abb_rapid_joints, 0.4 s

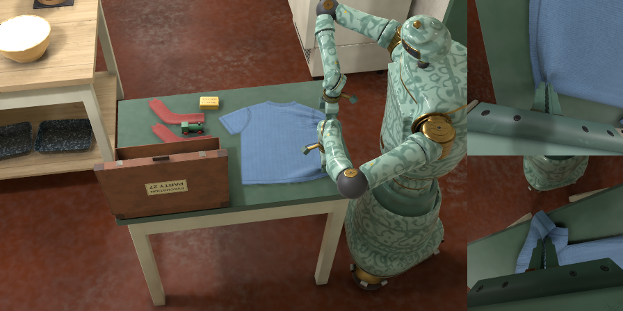R joints 113 33 -125 133 -122 74 -101, 350 -138 25, 0 -1 -100, 0 100 -1, 4. L joints 97 34 -105 121 107 -92 117, 389 113 22, -3 0 -100, 0 -100 0, 3. Torso joints 252. Base. Camera 687 1314 1542, 2 -64 -77, -100 -1 -2
T_ROB_R: MoveAbsJ [113.5,32.9,-124.7,132.5,-122.5,74.2,-101.4], vmax, fine, tool0;
T_ROB_R: g_MoveTo 4.2;
T_ROB_L: MoveAbsJ [96.9,33.7,-105.1,121.5,106.6,-92.3,117.1], vmax, fine, tool0;
T_ROB_L: g_MoveTo 3.3;
Set_torso [252.3];
Set_base [0.0,0.0,0.0];

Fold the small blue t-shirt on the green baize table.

T_ROB_R: MoveAbsJ [112.4,32.3,-125.4,133.1,-125.2,74.1,-98.9], vmax, fine, tool0;
T_ROB_R: g_MoveTo 6.4;
T_ROB_L: MoveAbsJ [96.3,33.7,-105.7,122.5,104.3,-92.0,118.6], vmax, fine, tool0;
T_ROB_L: g_MoveTo 0.0;
Set_base [0.0,-0.1,0.0];
